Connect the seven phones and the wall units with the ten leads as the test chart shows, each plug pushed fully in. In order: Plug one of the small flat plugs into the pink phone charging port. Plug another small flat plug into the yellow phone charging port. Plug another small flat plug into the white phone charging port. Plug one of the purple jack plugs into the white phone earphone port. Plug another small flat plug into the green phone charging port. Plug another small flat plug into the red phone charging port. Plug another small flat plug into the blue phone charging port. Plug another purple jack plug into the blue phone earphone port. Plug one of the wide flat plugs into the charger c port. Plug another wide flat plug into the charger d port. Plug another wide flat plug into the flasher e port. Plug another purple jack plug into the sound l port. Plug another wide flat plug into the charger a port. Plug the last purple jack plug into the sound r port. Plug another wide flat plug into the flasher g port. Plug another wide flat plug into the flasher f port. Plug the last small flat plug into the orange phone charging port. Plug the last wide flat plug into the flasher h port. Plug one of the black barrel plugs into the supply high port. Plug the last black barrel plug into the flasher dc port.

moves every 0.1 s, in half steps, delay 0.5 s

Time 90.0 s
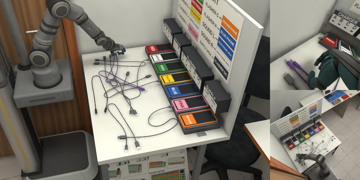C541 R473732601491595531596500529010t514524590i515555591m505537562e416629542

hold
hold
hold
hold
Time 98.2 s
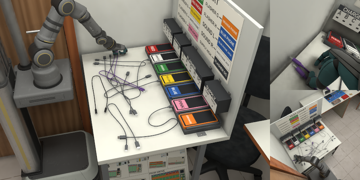C541 R475739612494595532598500519011t515523590i515555591m505537562e418633557

Rt500498500
hold
hold
Rt500498500
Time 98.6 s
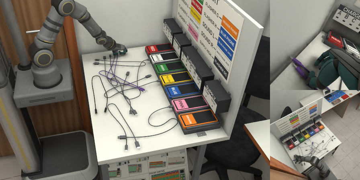C541 R475739612494595532598500519010t515523590i515555591m505537562e418633557

hold
hold
hold
hold
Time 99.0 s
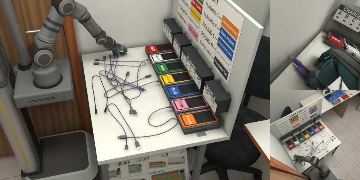C541 R475739613494595532598500519011t514523588i515555591m505537562e418633557

Rt500498501
hold
Ri500501501
Rt500497503i500498501
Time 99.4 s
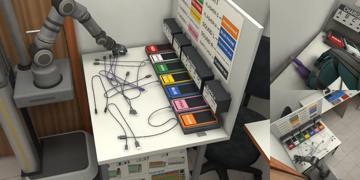C541 R475739613494595532598500519011t514522588i515555591m505537562e418633557

R500496500t500501503i500497501
R500492500t500502502i500497500
R494490496t500503501
R491492493t501504501
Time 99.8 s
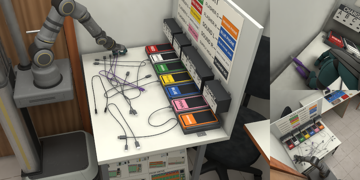C541 R475739613494595532598500519011t514522588i515555591m505537562e418633557

R490494491t500501500i500497499
R492500492i500499500
R496508495i500499499
R498512496t501503499i501497499m500500499
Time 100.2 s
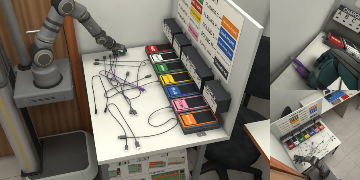C541 R474738613494595532598500519009t514523590i515553592m505537562e417633557

R499512498t501502500i500501500m500500501e514508496
R500510500m500500501
R502510499
Rt499500502
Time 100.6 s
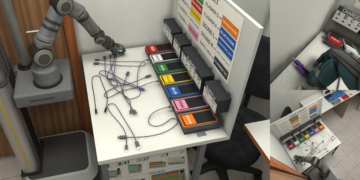C541 R473738612494595532598500519006t514525590i515551592m505537562e416632556

hold
hold
Rt499500503
Rt498500503
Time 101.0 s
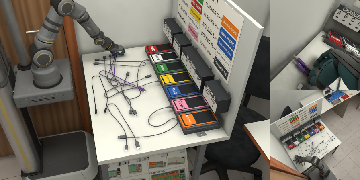C541 R472739611494595532598500519005t515527589i515552591m505537563e418633556

Rt498500503
R503508501t498500503
Rt498500503
hold
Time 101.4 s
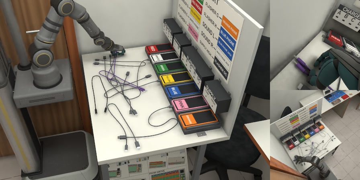C541 R472739611494595532598500519005t515527589i515552591m505537563e418633555

hold
hold
Rt498499503
hold
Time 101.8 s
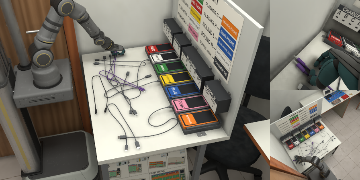C541 R472739611494595532598500519005t515527590i515552591m505537563e418633555

hold
Rt497499503
hold
hold
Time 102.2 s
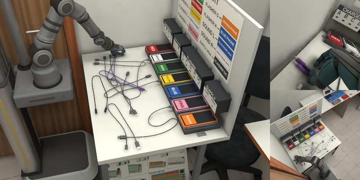C541 R472739611494595532598500519005t515527590i515552591m505537563e418633555

hold
hold
hold
hold
